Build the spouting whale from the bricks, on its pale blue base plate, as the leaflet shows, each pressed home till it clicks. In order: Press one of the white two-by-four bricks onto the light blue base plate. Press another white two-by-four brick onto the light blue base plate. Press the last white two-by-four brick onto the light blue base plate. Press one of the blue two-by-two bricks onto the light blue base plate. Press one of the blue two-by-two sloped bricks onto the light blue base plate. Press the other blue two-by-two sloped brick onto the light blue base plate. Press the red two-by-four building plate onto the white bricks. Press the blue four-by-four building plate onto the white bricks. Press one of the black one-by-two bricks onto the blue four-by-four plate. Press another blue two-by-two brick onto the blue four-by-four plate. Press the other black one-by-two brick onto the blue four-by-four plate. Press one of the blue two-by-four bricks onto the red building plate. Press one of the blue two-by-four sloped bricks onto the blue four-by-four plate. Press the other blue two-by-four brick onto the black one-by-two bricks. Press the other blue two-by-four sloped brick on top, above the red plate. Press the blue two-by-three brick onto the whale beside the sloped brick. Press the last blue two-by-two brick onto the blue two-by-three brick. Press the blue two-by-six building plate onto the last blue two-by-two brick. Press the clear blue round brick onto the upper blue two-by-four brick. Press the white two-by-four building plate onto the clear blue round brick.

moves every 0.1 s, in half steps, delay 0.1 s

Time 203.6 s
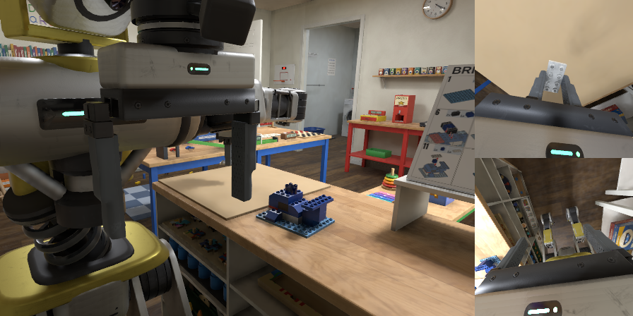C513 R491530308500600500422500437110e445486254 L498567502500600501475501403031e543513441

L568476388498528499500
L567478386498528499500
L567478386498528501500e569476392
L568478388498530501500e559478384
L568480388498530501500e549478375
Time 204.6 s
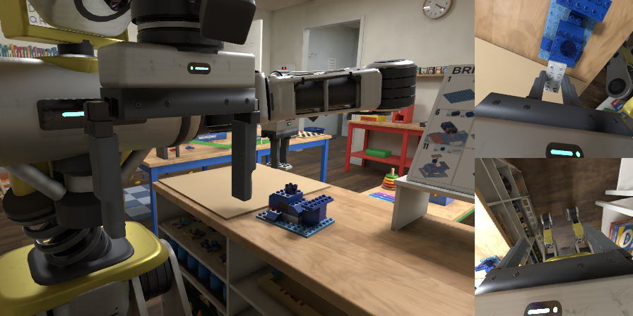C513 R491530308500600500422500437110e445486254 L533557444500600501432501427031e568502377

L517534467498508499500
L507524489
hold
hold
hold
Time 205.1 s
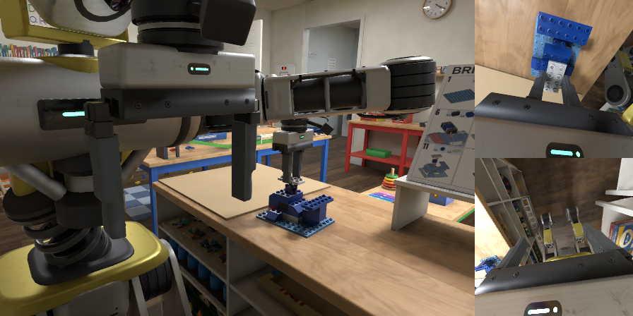C513 R491530308500600500423500437110e444486254 L537563437500600500429500430031e568503372

L502506501
L504512501
L502512499
L499508498
L497504497
hold
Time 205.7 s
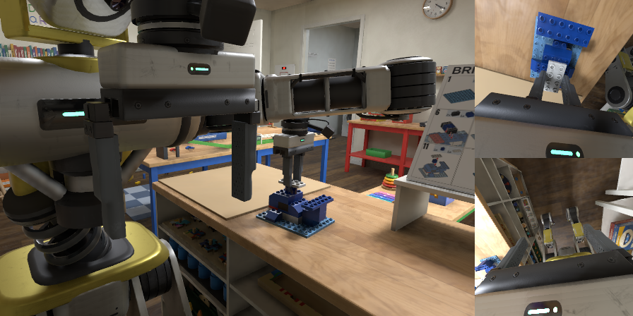C513 R491530308500600500422500437110e444486254 L537565437500600500429500430031e568503372

L502500501
L503500503
L502500501
L499502496
L499506496
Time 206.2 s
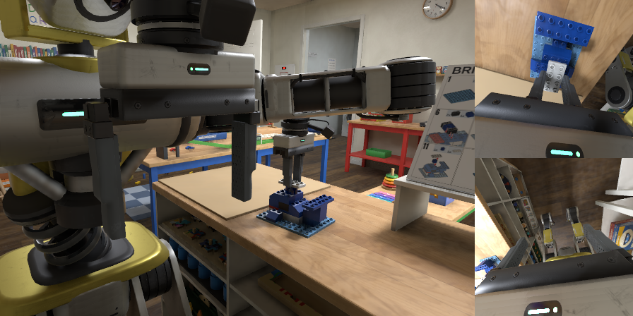C513 R491530308500600500422500437110e444486254 L537565437500600500429500430031e568503372

L500510500
L499518502
L499524502
L499522502
L499524502
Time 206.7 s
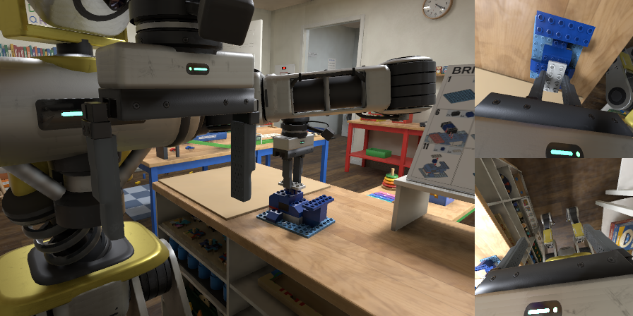C513 R491530308500600500422500437110e444486254 L537566437500600500429501430031e568503372

hold
hold
L500512500
L500502500
L500500500
L499500502499502502510
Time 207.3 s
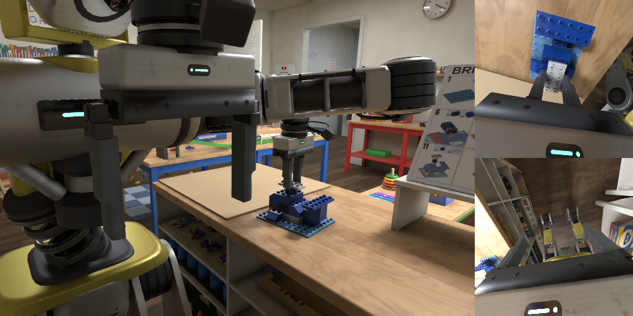C513 R491530308500600500422500437110e445486254 L537566437500600500429500430031e568503372

L499500502499500502508
L500500500500500500500
hold
L500496500
L500482500
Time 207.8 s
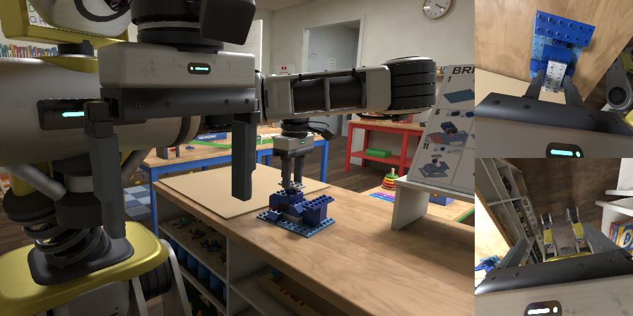C513 R491529308500600500422500437110e444486254 L537566437500600500428500430039e568503372

L500468500
L500476500
L500492500
hold
L500500500500500500473
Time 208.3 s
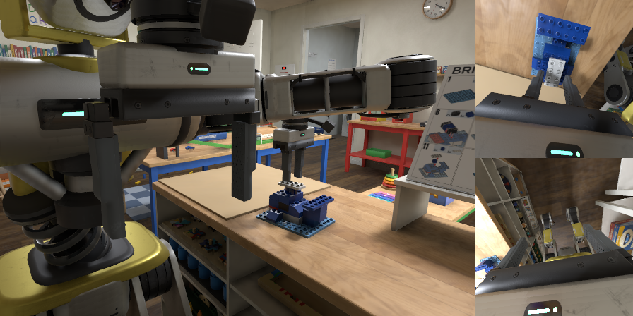C513 R491530308500600500423500437110e444486254 L537562437500600500428500430039e567502372

hold
hold
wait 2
L500506500
L500512500
L500516500
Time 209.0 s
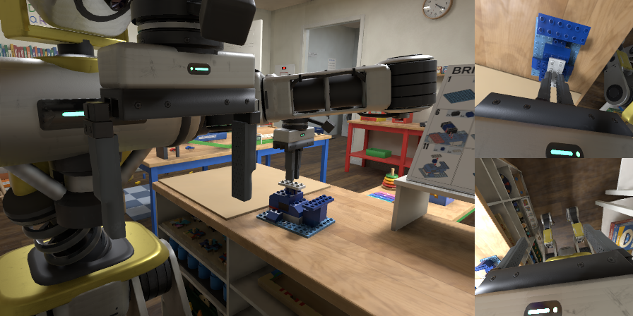C513 R491530308500600500423500437110e444486254 L537562437500600500428500430012e567502372

L500518500
L500516500
L500520500
hold
hold
L500510500
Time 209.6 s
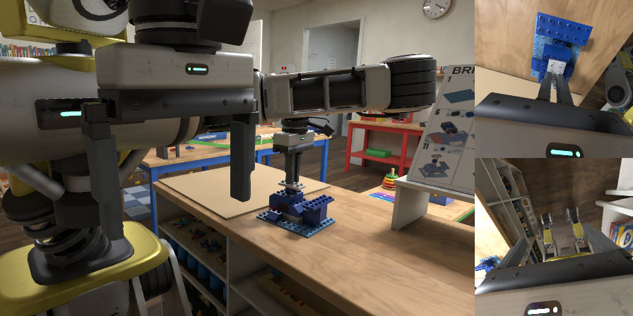C513 R491530308500600500422500437110e445486254 L537564437500600500428500430012e567502372

L500502500
L500498500
L500494500
L498470499
L494442500
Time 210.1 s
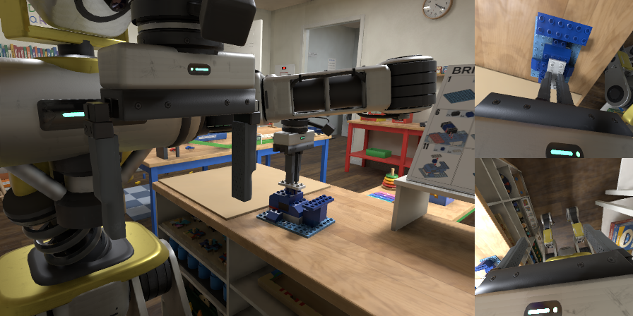C513 R491530308500600500422500437110e444486254 L537562437500600500428500430012e567502372

L470420504
L440412508500500500540
L408426510500500500540
L389446511499500502540
L385466512498500501540
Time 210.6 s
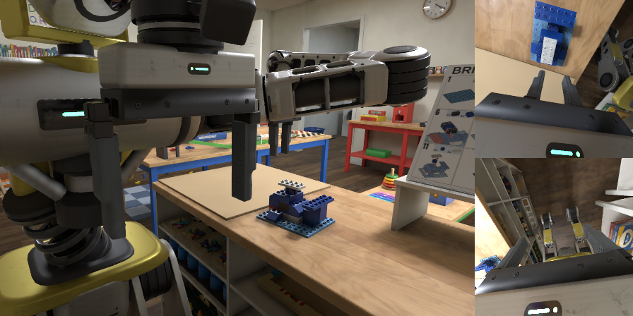C513 R491530308500600500422500437110e444486254 L522543439500600501428501430060e568497386

L392480510498500499540
L413490507499500502521
L443494505
L472498503
hold
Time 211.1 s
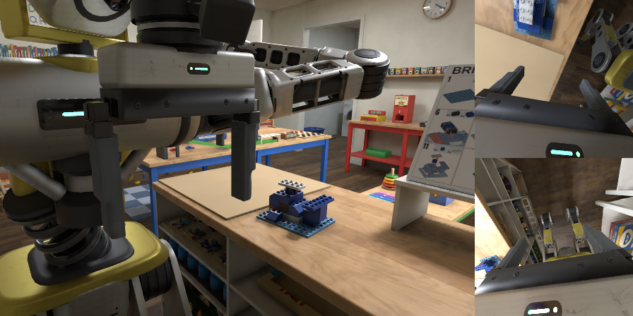C513 R491530308500600500423500437110e444486254 L500538441500600500428500430110e563497409

L498500501500500500500
hold
L500500500
hold
hold
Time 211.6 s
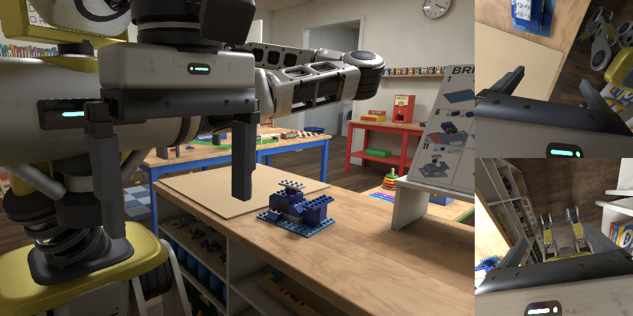C513 R491530308500600500422500437110e444486254 L500538441500600500428500431110e563497409

hold
hold
hold
hold
hold
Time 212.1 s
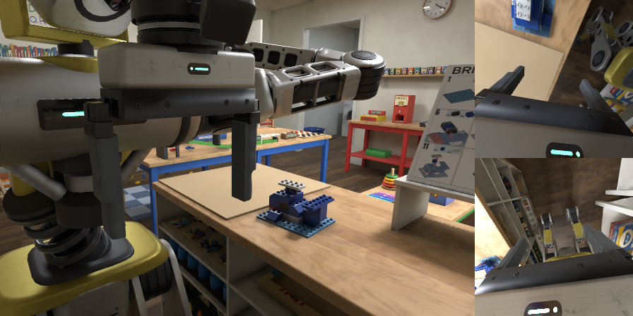C513 R491530308500600500422500437110e444486254 L500538441500600500428500430110e563497409

hold
hold
hold
hold
hold
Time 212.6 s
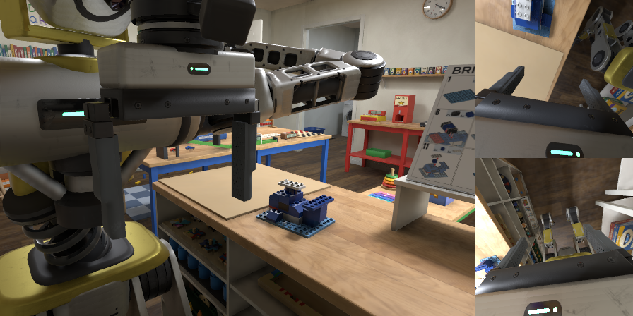C513 R491530308500600500422500437110e444486254 L500538441500600500428500430110e563497409

done
